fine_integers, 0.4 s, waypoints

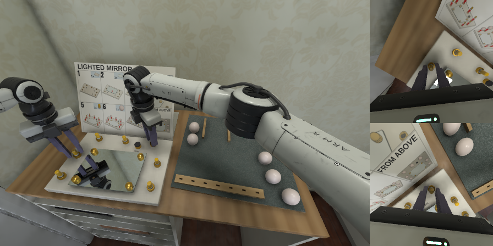R 555 37 876, 0 0 -100, -90 -44 0, 27. L 555 320 875, 0 0 -100, 44 -90 0, 27. Base. Head -11 44. Camera 151 -16 1344, 71 -14 -70, -19 -98 0
55534,3735,87631,26632,-16657,-9,2735,55524,32033,87521,30621,7013,-52,2735,0,0,0,-1908,7694

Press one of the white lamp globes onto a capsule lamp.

55465,3462,91124,26632,-16656,-10,2735,54906,31234,92528,30595,7424,48,5835,0,-4,-3,-1900,7694
